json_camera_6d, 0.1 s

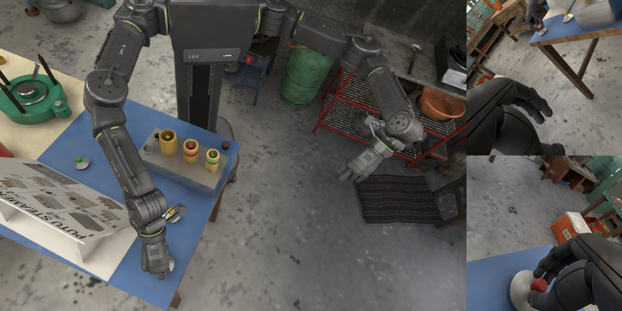R -186 287 706, -14 51 85, 22 85 -48, 14, tips 13 26 104, 20 53 105, 5 53 105, -8 34 56, -18 33 50. L 332 55 793, -13 52 85, 79 -46 41, 32, tips 13 -17 105, 20 -62 105, 5 -62 105, -8 -34 56, -18 -33 50. Base. Camera 805, 14 -52 -84
{"right": {"position": [-0.186, 0.287, 0.706], "rotation": [0.966, -0.119, 0.230, 0.219, 0.849, -0.480], "gripper": 0.014, "thumb": [0.013, 0.026, 0.104], "index": [0.020, 0.053, 0.105], "middle": [0.005, 0.053, 0.105], "ring": [-0.008, 0.034, 0.056], "little": [-0.018, 0.033, 0.050]}, "left": {"position": [0.332, 0.055, 0.793], "rotation": [-0.601, -0.720, 0.346, 0.788, -0.463, 0.406], "gripper": 0.032, "thumb": [0.013, -0.017, 0.105], "index": [0.020, -0.062, 0.105], "middle": [0.005, -0.062, 0.105], "ring": [-0.008, -0.034, 0.056], "little": [-0.018, -0.033, 0.050]}, "base": [0.000, 0.000, 0.000]}

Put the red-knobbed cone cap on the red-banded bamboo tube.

{"right": {"position": [-0.186, 0.287, 0.706], "rotation": [0.966, -0.119, 0.230, 0.219, 0.849, -0.480], "gripper": 0.009, "thumb": [0.013, 0.029, 0.104], "index": [0.020, 0.049, 0.105], "middle": [0.005, 0.049, 0.105], "ring": [-0.008, 0.034, 0.056], "little": [-0.018, 0.033, 0.051]}, "left": {"position": [0.332, 0.055, 0.792], "rotation": [-0.601, -0.720, 0.346, 0.788, -0.463, 0.406], "gripper": 0.032, "thumb": [0.013, -0.017, 0.105], "index": [0.020, -0.062, 0.105], "middle": [0.005, -0.062, 0.105], "ring": [-0.008, -0.034, 0.056], "little": [-0.018, -0.033, 0.050]}, "base": [0.000, 0.000, 0.000]}
